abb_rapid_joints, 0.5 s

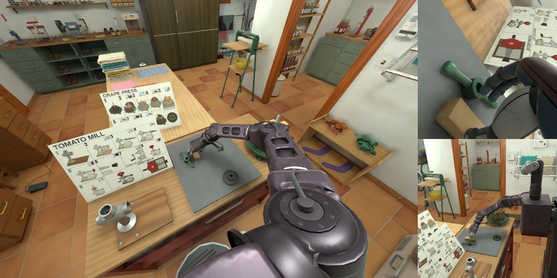R joints 58 51 -86 68 121 -36 -97, 545 -243 914, 34 -5 -94, 14 99 0, 41, tips 13 12 105, 20 66 105, 5 67 105, -8 33 55, -18 33 50. Torso joints 812. Base. Camera 117 -47 1532, 56 -37 -74, -55 -83 0
MoveAbsJ [58.0,50.5,-85.9,68.2,120.6,-36.4,-97.5], vmax, fine, tool0;
g_MoveTo 41.5;
Set_thumb [12.7,12.4,104.6];
Set_index [20.1,66.3,105.3];
Set_middle [5.4,66.6,105.3];
Set_ring [-8.3,33.4,55.2];
Set_little [-17.6,33.2,50.0];
Set_torso [811.8];
Set_base [0.0,0.0,0.0];

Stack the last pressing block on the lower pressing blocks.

MoveAbsJ [52.7,46.1,-82.1,60.0,123.2,-37.1,-105.1], vmax, fine, tool0;
g_MoveTo 41.6;
Set_thumb [12.8,12.2,104.6];
Set_index [20.1,66.5,105.3];
Set_middle [5.4,66.3,105.2];
Set_ring [-8.3,33.3,54.8];
Set_little [-17.4,33.2,50.1];
Set_base [0.1,-0.1,0.0];
